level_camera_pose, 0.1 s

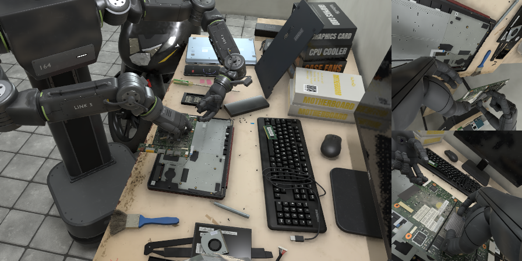R -54 633 647, 0 99 17, 99 1 -10, 19, tips 15 17 92, 14 59 92, 5 38 52, -8 37 47, -19 35 43. L 21 634 746, -61 -23 -76, 15 -97 18, 32, tips 13 -17 105, 20 -62 105, 5 -62 105, -8 -34 56, -18 -33 50. Camera 798, 0 69 72, 100 -1 0
R486658412500599517599501490019t500500500i500500500m500500500r500500500l500500500 L505659436439477424515403518032t500500500i500500500m500500500r500500500l500500500

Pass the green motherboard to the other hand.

R486658412500599517599501490004t500512495i502488495 L501659430436475427516403519033l500501500
